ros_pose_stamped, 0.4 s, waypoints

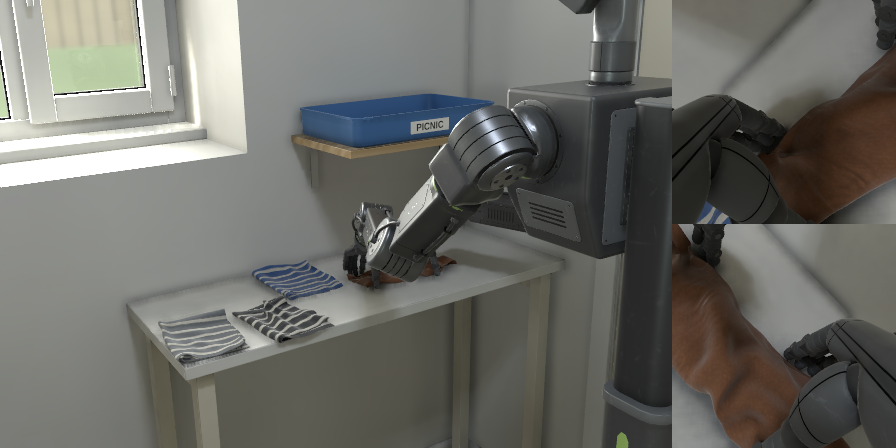R 646 -86 814, 0 7 -100, 98 20 2, 81, tips 12 -11 103, 18 88 104, 3 89 105, -11 91 102, -24 87 87. L 660 58 813, 1 -7 -100, -99 13 -2, 81, tips 13 10 103, 18 -88 105, 3 -89 106, -11 -90 102, -24 -88 86. Base. Camera -695 891 1420, 84 -47 -29, -49 -87 -3
right_pose: {position: {x: 0.6463, y: -0.0864, z: 0.8137}, orientation: {x: -0.632, y: -0.775, z: -0.029, w: 0.022}}
right_gripper: {position: 0.0806}
right_thumb: {thumb_x: 0.0122, thumb_y: -0.0108, thumb_z: 0.1031}
right_index: {index_x: 0.0176, index_y: 0.0884, index_z: 0.1045}
right_middle: {middle_x: 0.0030, middle_y: 0.0893, middle_z: 0.1053}
right_ring: {ring_x: -0.0108, ring_y: 0.0905, ring_z: 0.1023}
right_little: {little_x: -0.0236, little_y: 0.0865, little_z: 0.0865}
left_pose: {position: {x: 0.6599, y: 0.0577, z: 0.8128}, orientation: {x: 0.658, y: -0.752, z: 0.031, w: 0.021}}
left_gripper: {position: 0.0806}
left_thumb: {thumb_x: 0.0125, thumb_y: 0.0103, thumb_z: 0.1032}
left_index: {index_x: 0.0178, index_y: -0.0878, index_z: 0.1047}
left_middle: {middle_x: 0.0028, middle_y: -0.0890, middle_z: 0.1055}
left_ring: {ring_x: -0.0109, ring_y: -0.0898, ring_z: 0.1023}
left_little: {little_x: -0.0238, little_y: -0.0881, little_z: 0.0856}
base: {forward: 0.0000, left: 0.0000, turn_left: 0.000}

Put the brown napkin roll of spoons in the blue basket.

right_pose: {position: {x: 0.6461, y: -0.0857, z: 0.8103}, orientation: {x: -0.631, y: -0.775, z: -0.029, w: 0.022}}
right_thumb: {thumb_x: 0.0124, thumb_y: -0.0109, thumb_z: 0.1032}
right_index: {index_x: 0.0175, index_y: 0.0891, index_z: 0.1045}
right_middle: {middle_x: 0.0031, middle_y: 0.0887, middle_z: 0.1053}
right_little: {little_x: -0.0231, little_y: 0.0876, little_z: 0.0861}
left_pose: {position: {x: 0.6604, y: 0.0570, z: 0.8090}, orientation: {x: 0.658, y: -0.752, z: 0.030, w: 0.021}}
left_thumb: {thumb_x: 0.0125, thumb_y: 0.0107, thumb_z: 0.1037}
left_index: {index_x: 0.0178, index_y: -0.0895, index_z: 0.1048}
left_middle: {middle_x: 0.0029, middle_y: -0.0892, middle_z: 0.1055}
left_little: {little_x: -0.0240, little_y: -0.0875, little_z: 0.0865}
